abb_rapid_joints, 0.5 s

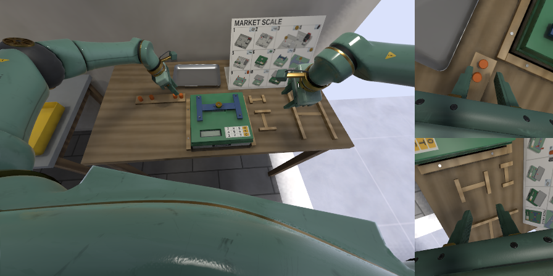R joints 105 46 -110 111 -129 77 -57, 515 -204 188, 34 3 -94, 91 26 33, 44. L joints 86 39 -106 64 -86 59 -64, 599 262 71, 17 -33 -93, -90 -43 -1, 40. Torso joints 354. Base. Camera 122 12 570, 44 8 -90, 19 -98 0
T_ROB_R: MoveAbsJ [105.0,45.9,-110.4,110.6,-129.2,76.8,-56.9], vmax, fine, tool0;
T_ROB_R: g_MoveTo 43.8;
T_ROB_L: MoveAbsJ [85.7,39.2,-105.6,63.9,-86.2,58.7,-64.4], vmax, fine, tool0;
T_ROB_L: g_MoveTo 39.6;
Set_torso [354.1];
Set_base [0.0,0.0,0.0];

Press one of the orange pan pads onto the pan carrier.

T_ROB_L: MoveAbsJ [82.0,35.1,-104.6,57.9,-85.2,56.8,-65.6], vmax, fine, tool0;
